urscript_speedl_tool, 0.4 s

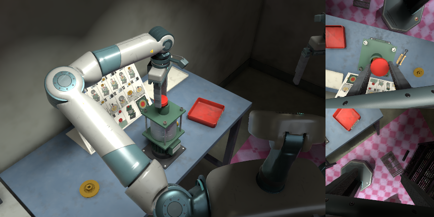R 549 669 854, 0 100 1, 99 0 14, 128. L -7 764 847, 0 100 1, -32 1 -95, 52. Base. Camera 1088, 0 69 72, 100 0 0

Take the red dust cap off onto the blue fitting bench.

speedl(in_tool([0.000, 0.000, 0.000, 0.00, 0.00, 0.00]), a=5) # right
rq_move(0) # right
speedl(in_tool([-0.139, 0.178, 0.068, -0.01, 0.00, -0.47]), a=5) # left
rq_move(171) # left
set_base([0.000, 0.000, 0.000])
